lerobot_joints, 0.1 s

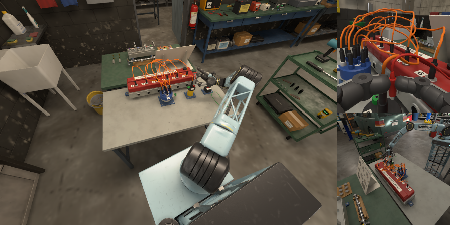R joints 61 79 14 60 67 89 -48, 736 -469 196, 67 74 -4, 74 -67 0, 5, tips 0 -17 157, 30 116 164, 0 11 160, -30 117 163. Torso joints 631. Base. Camera 6 169 973, 53 -27 -81, -45 -89 0
{"j1.pos": 60.9, "j2.pos": 79.4, "j3.pos": 13.7, "j4.pos": 60.4, "j5.pos": 67.4, "j6.pos": 88.9, "j7.pos": -47.9, "grip.pos": 3, "thumb_x.pos": 0.0, "thumb_y.pos": -16.8, "thumb_z.pos": 157.4, "index_x.pos": 30.3, "index_y.pos": 116.3, "index_z.pos": 164.2, "middle_x.pos": 0.0, "middle_y.pos": 11.5, "middle_z.pos": 159.7, "ring_x.pos": -30.3, "ring_y.pos": 117.1, "ring_z.pos": 162.6, "t1.pos": 631.0, "forward.pos": 0.0, "left.pos": 0.0, "turn_left.pos": 0.0}

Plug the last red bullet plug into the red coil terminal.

{"j1.pos": 60.8, "j2.pos": 82.1, "j3.pos": 14.0, "j4.pos": 58.4, "j5.pos": 67.4, "j6.pos": 88.7, "j7.pos": -48.5, "grip.pos": 0, "thumb_x.pos": 0.0, "thumb_y.pos": -13.7, "thumb_z.pos": 155.9, "index_x.pos": 30.3, "index_y.pos": 120.4, "index_z.pos": 160.6, "middle_x.pos": 0.0, "middle_y.pos": 7.0, "middle_z.pos": 157.4, "ring_x.pos": -30.3, "ring_y.pos": 117.2, "ring_z.pos": 162.5, "t1.pos": 631.2, "forward.pos": 0.0, "left.pos": 0.0, "turn_left.pos": 0.0}
